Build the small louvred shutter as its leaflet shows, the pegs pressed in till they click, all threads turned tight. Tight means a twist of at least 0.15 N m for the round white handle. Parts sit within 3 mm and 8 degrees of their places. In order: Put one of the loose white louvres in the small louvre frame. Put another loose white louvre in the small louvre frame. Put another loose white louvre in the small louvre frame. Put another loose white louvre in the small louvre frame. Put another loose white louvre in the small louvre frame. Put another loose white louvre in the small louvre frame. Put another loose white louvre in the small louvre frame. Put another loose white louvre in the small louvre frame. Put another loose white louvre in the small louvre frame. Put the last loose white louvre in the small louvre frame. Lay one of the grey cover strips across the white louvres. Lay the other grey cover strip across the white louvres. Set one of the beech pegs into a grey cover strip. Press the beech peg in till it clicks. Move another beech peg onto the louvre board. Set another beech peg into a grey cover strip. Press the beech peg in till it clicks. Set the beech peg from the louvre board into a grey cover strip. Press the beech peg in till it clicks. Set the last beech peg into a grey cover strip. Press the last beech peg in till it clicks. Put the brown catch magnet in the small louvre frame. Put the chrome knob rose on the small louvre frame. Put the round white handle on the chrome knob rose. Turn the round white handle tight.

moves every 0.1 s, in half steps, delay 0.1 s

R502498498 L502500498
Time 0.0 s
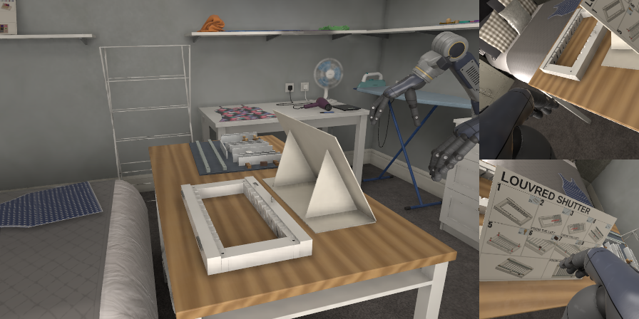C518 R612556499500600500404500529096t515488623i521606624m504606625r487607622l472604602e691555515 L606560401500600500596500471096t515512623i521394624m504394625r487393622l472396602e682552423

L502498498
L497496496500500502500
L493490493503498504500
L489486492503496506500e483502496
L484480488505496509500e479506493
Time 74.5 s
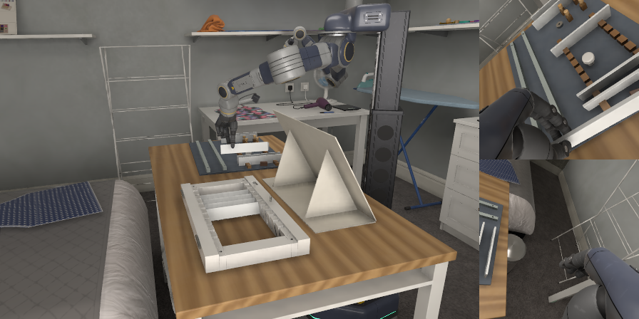C518 R547540723500600500404500529096t515488623i521606624m504606625r487607622l472604602e627543723 L488593575507598480524479405001t515463624i524446625m507446625r490459557l479459552e532514501

L457500385477498493500e503478495
L457502385477498493500r500498499e498486500
L457502385477498493500e493488505
Re498500500 L457504387477498493500e485494510
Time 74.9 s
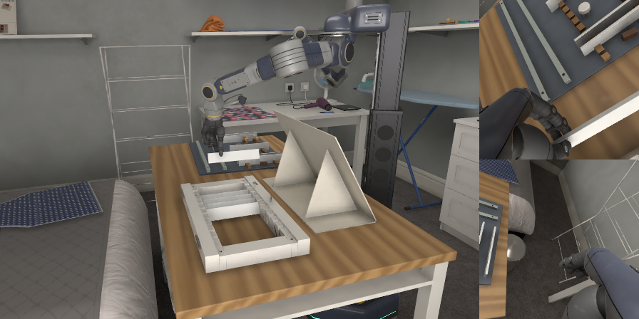C518 R547540723500600500404500529096t515488623i521606624m504606625r487607622l472604602e627544723 L479594549513592464524462411001t515463624i524446625m507446625r490458556l478458551e534510500

L458516391477498493500e480502517
L464532402479498493500e473512524
L474540429483498494500e477520524
L486538460487500496500
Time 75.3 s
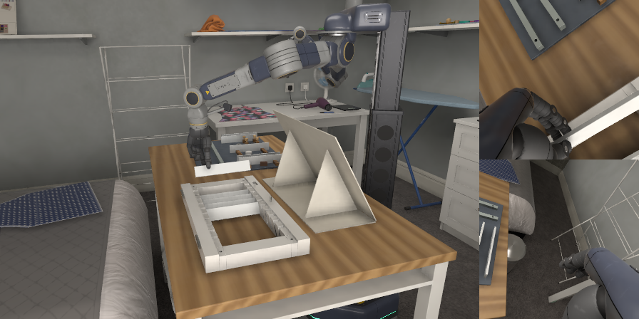C518 R547540723500600500404500529096t515488623i521606624m504606625r487607622l472604602e627543723 L470598525518585450523447418001t515463624i524446625m507446625r490457556l478458551e530511503

L495524482492500499500
hold
hold
hold
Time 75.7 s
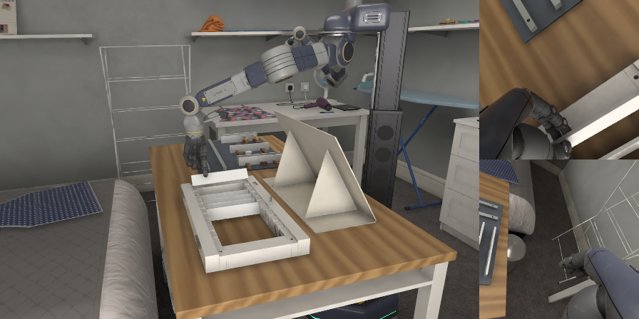C518 R547540723500600500404500529096t515488623i521606624m504606625r487607622l472604602e627543723 L468602522520582446522443421001t515463624i524446625m507446625r490457556l478458551e528514506

hold
hold
Lt502490497
L500498502
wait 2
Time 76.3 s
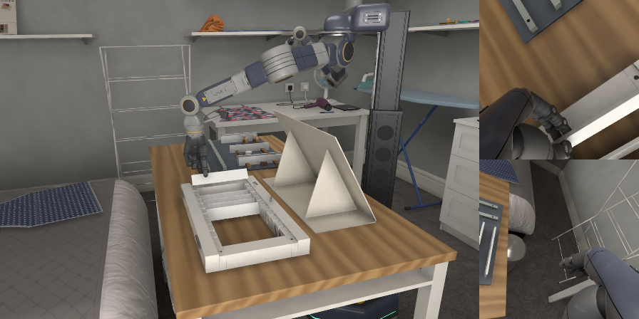C518 R547540723500600500404500529096t515488623i521606624m504606625r487607622l472604602e627543723 L468602522519582446522443421001t516463624i524446625m507446625r490457556l478458551e527514506

hold
L502502498502498498500
L503506493505496495500
L503508493504496497500
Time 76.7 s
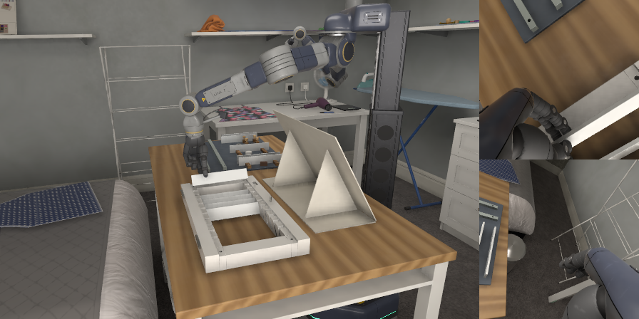C518 R547540723500600500404500529096t515488623i521606624m504606625r487607622l472604602e627543723 L468603522521582447522443421001t516463624i524446625m507446625r490457556l478458551e527514506

L503508492
L501506492
L499504494
L499504496
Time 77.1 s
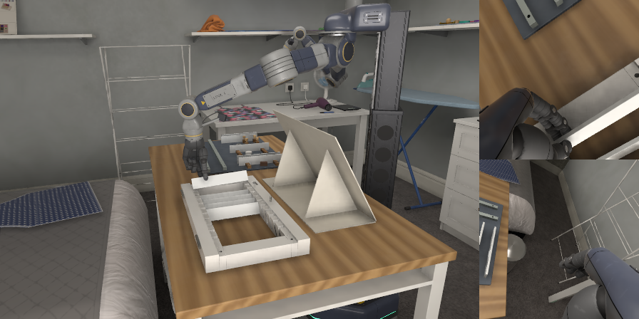C518 R547540723500600500404500529096t515488623i521606624m504606625r487607622l472604602e627543723 L468605520522583448523444421001t516463624i524446625m507446625r490457556l478458551e527516506

L504506497500502502500
L504506497499504504500
L504506497
L504504497
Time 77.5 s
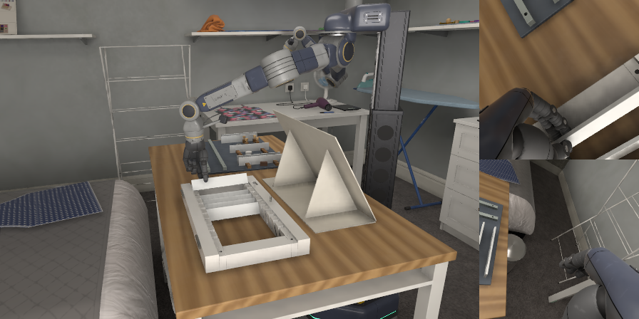C518 R547540723500600500404500529096t515488623i521606624m504606625r487607622l472604602e627543723 L468606519520583447523444420001t516463624i524446626m507446625r490457556l478458551e528517506

L504506497500498502500
L505510493
L506512489500500502500
L505508491
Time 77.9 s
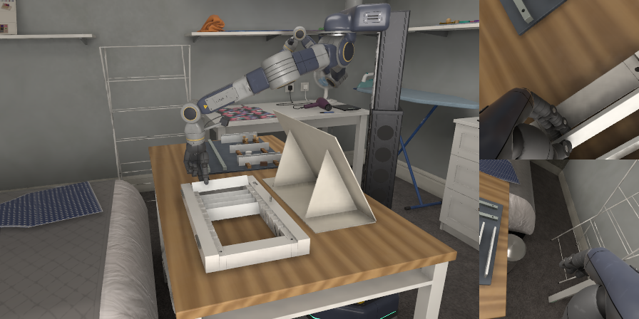C518 R547540723500600500404500529096t515488623i521606624m504606625r487607622l472604602e627543723 L469608518520583447524444421001t516463624i524446625m507446625r490457556l478458551e529518505

hold
hold
hold
Lt501495499i499503499m499502499
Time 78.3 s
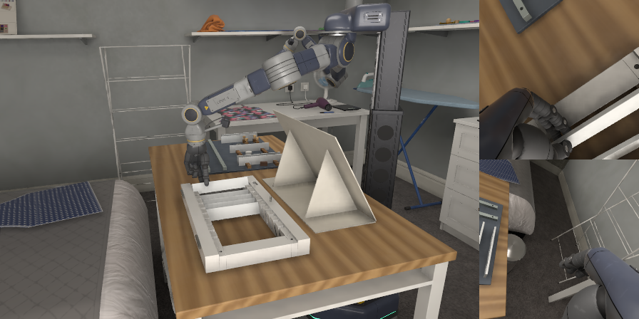C518 R547540723500600500404500529096t515488623i521606624m504606625r487607622l472604602e627543723 L469609518519583448524444420001t516463624i524446625m507446625r490457556l478458551e529519505

L503500495t500499500i500499500m500499500
Lt500501500i500498500m500498500
L503498493t500502500i500497500m500497500
Lt500504500i500496500m500496500
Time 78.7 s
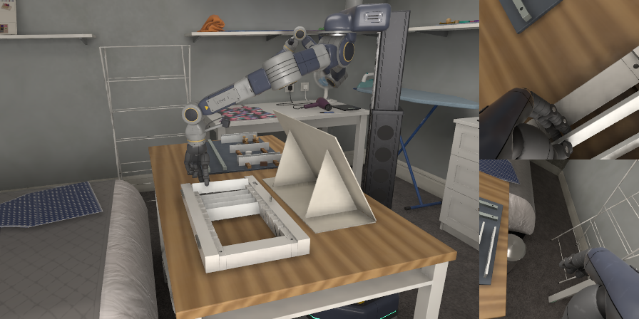C518 R547540723500600500404500529096t515488623i521606624m504606625r487607622l472604602e627543723 L469608518519583448524445420004t516464625i524445626m507445625r490457556l478458551e529519504

L502496498i500496500m500496500
L497474508t500501500m500496501
L493448523m501496501e496468501
L492424542507502503500i500498500m500498500r500500503l500500502e494452499
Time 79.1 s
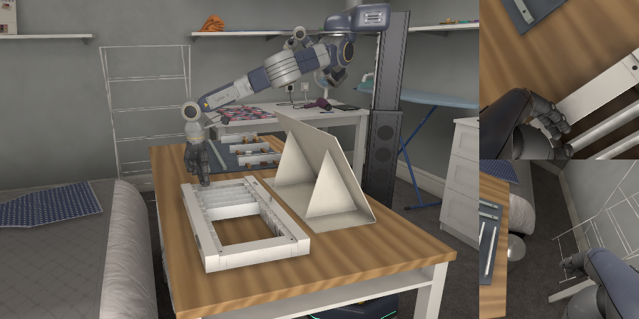C518 R546540723500600500404500529096t515488623i521606624m504606625r487607622l472604602e627543723 L468605519519583448524444420012t516467625i524440626m507440625r490457556l478458551e530517504

L492412558511502505500r500501504l500502505
L488428585513502504500t499501500r500502507l500501503
L483452609512502502500r500501504l501502505
L481464620512500502500r500500503e461490538
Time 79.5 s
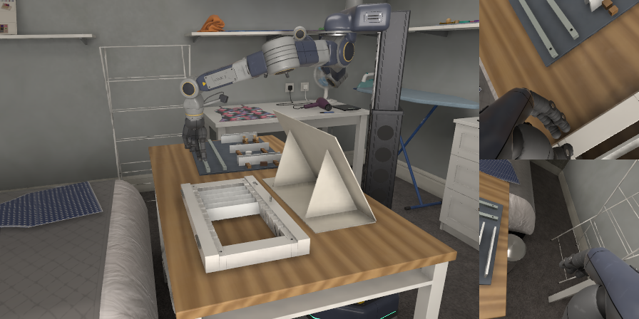C518 R547540723500600500404500529096t515488623i521606624m504606625r487607622l472604602e627543723 L466589535515587454524452416013t515467625i524439625m507439625r490459562l478460555e529508504

L481468622513500504500r500500502e460488544
L483468620511502505500r500500502l500500502e462492546
L487466619513502504500e461496550
L495472622513502504500r500501501e468498547
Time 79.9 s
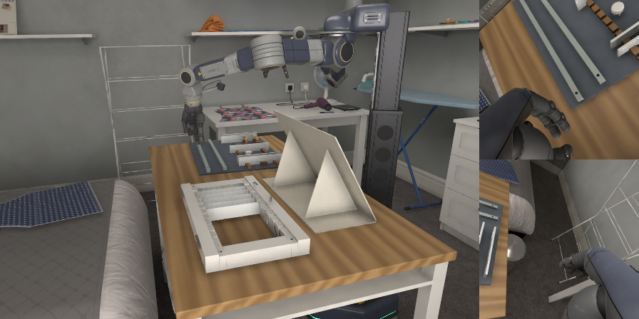C518 R546540723500600500404500529096t515488623i521606624m504606625r487607622l472604602e627544723 L461582562513591462524460412014t515468625i524439626m507439625r490459565l479461559e520506513

L504480623513502504500r500501501e472500546
L518486623515502504500e476504542
L532494621515502506500e481506535
L547504613515502506500e486506528
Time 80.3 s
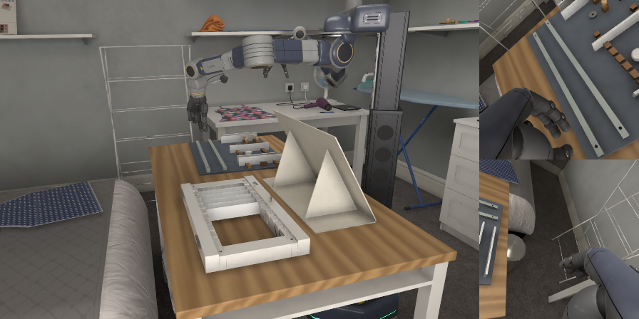C518 R546540723500600500404500529096t515488623i521606624m504606625r487607622l472604602e627544723 L463578590510595471524470408014t515468625i524439626m507439625r490460566l478461560e514506524

L562514606515500504500e486510528
L575522598515500504500e489512522
L584528589515502506500e489510522
L590534580515502504500e491510522
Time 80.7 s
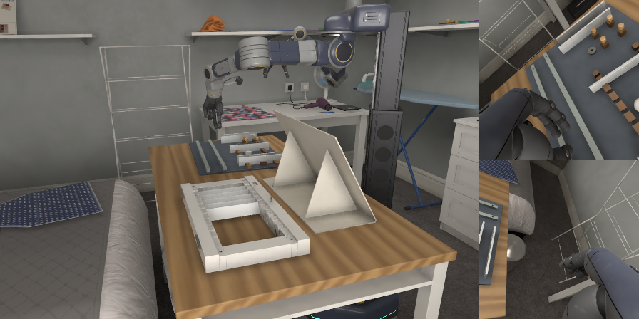C518 R547540723500600500404500529096t515488623i521606624m504606625r487607622l472604602e627544723 L478582614506598481524480405014t515468625i524439626m507439625r490460566l478461560e511507530

L595538573513502504500
L597542571513502504500
L599542569513502504500
L600542566513500504500
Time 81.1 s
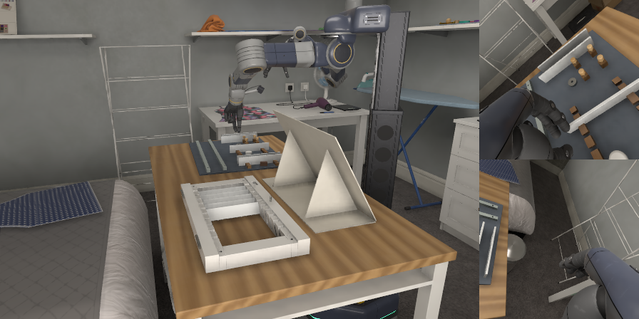C518 R547540723500600500404500529096t515488623i521606624m504606625r487607622l472604602e626544724 L498591631503600491523490403014t515468625i524439626m507439625r490460566l478461560e509509536

L596540565513500504500
L583534555510500503500
L563526542508500503500
L533512521
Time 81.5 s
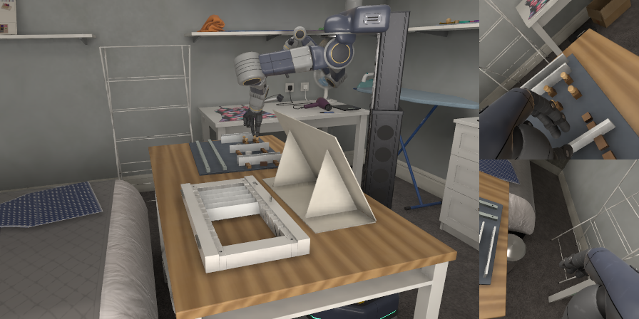C518 R547541723500600500404500529096t515488623i521606624m504606625r487607622l472604602e626544724 L518599645500600498522498403014t515468625i524439626m507439625r490460566l478461560e507520546

L511502505
hold
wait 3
L499500496
L499500494
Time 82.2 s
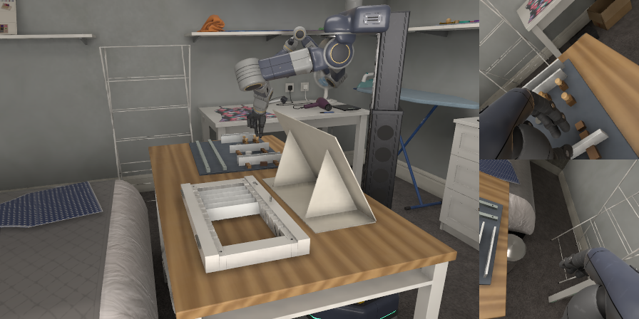C518 R547540723500600500404500529096t515488623i521606624m504606625r487607622l472604602e626544724 L520600647500600500522500403014t515468625i524439626m507439625r490460566l478461560e508524548

hold
hold
hold
L502526498
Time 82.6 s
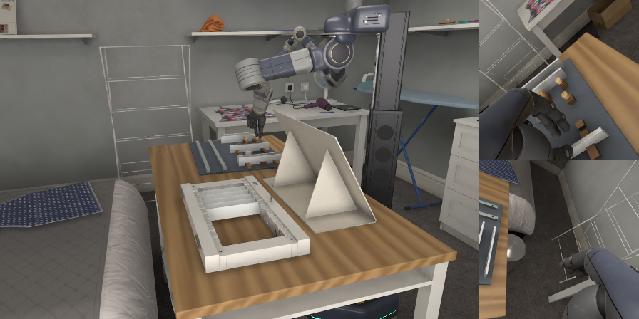C518 R547540723500600500404500529096t515488623i521606624m504606625r487607622l472604602e626544724 L520601646500600500522500403014t515468625i524439626m507439625r490460566l478461560e508524548

L502552498e508530503
L501552496
L501538496502502500500
L502520498
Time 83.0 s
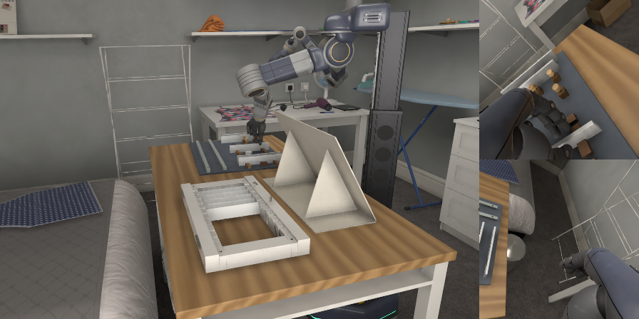C518 R547541723500600500404500529096t515488623i521606624m504606625r487607622l472604602e627543723 L520610646500600500522500402014t515468625i524439626m507439625r490460566l478461560e509529549

L502504498500500500500
hold
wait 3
Lt500494500i499506500m500504500
hold
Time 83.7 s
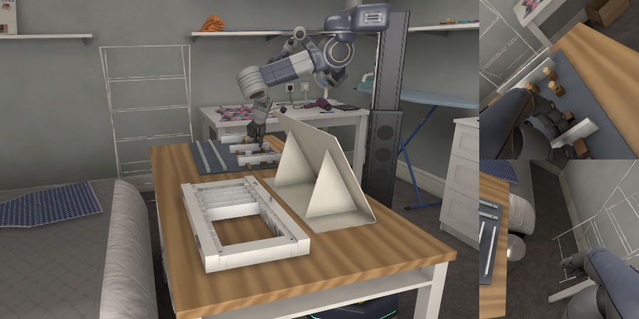C518 R547540723500600500404500529096t515488623i521606624m504606625r487607622l472604602e627543723 L520612646500600500522500402014t515468625i524439626m507439625r490460566l478461560e510531549

Lt500494500i500506500m500505500
Lt500495500i500506500m500505500
Lt500500499i500501499m500505500
Lt500497499i499503499m499501500
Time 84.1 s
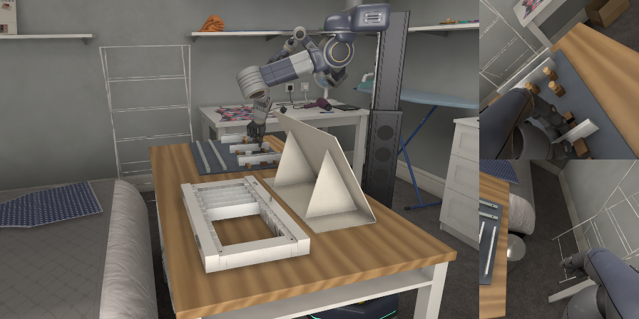C518 R547540723500600500404500529096t515488623i521606624m504606625r487607622l472604602e627543723 L520611646500600500522500402003t515463625i524444626m507444625r490460566l478461560e510531549

Lt501491497i499504498m499501498r500500499l500500499
Lt501486496i499506498m499503498r500500497l501500497
L500482498t501486496i499507498m500505498
L500450498m500505498r500500497l501499497
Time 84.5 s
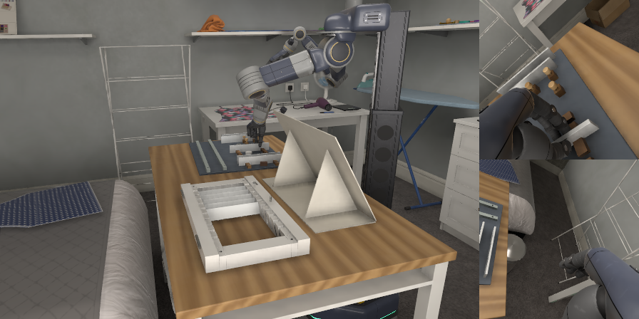C518 R547541723500600500404500529096t515488623i521606624m504606625r487607622l472604602e627543723 L520612646500600500522500402002t515462625i524445626m506444625r490460564l479461558e510531549

L496424486t501488496i498508497r500500497e486438486
L487410466498500500500l500500498
L473424437494500499500i498507497m499506497r500500497l500500498
L456458405492500497500
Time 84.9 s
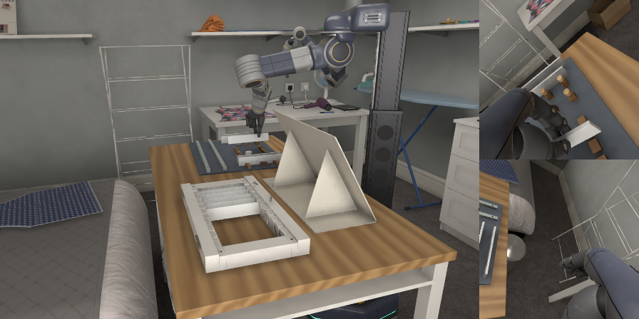C518 R547541723500600500404500529096t515488623i521606624m504606625r487607622l472604602e627544723 L518597643500600500522500402001t515461625i524446626m506444626r490460561l479460555e508519545

Re496500501 L447484384490498497500r500499497l500499498e525432418
L444490379490498497500
L444490381490500497500
L445490383490500497500r499499499l500499498
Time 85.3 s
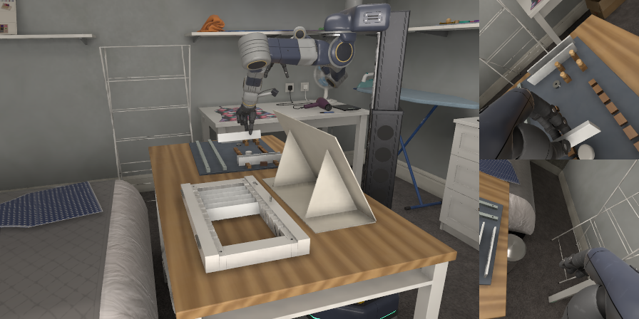C518 R547540723500600500404500529096t515488623i521606624m504606625r487607622l472604602e627544723 L507591620501600493523493403001t514461625i524446626m506444625r490459558l479459553e512504527

L445490385490500497500e548492428
L445490385490500497500e548496439
L445490383490500497500t502488496r500499499e548504443
L445490383490500497500e544510453
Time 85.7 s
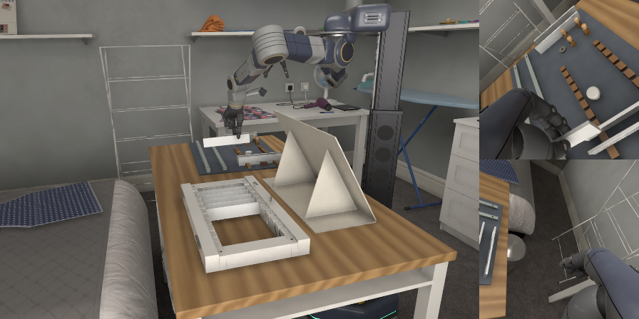C518 R547540723500600500404500529096t515488623i521606624m504606625r487607622l472604602e627544723 L494588594503599485523485404001t514461625i524446626m506444625r490458557l478458551e523501510

L447492382488500498500e534506467
L449492382488500500500e532504471
L454492379490500499500e527502478
L462494378488500498500e525504480
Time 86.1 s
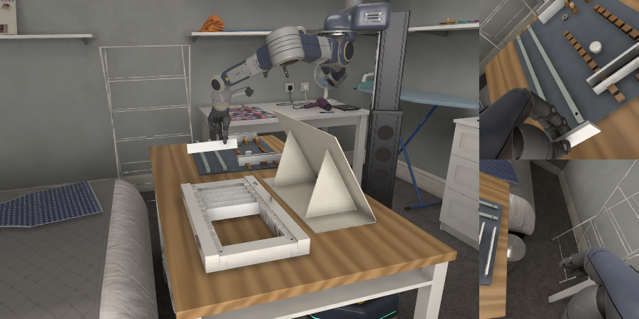C518 R547540723500600500404500529096t515488623i521606624m504606625r487607622l472604602e627544723 L482586567504597477523477406001t514461625i524446626m506444625r490457556l478458551e532503501

L472494375488498498500e524498482
L484498373488498498500e526498482
L498500373488500498500e528498482
L510502373488500498500e535502479
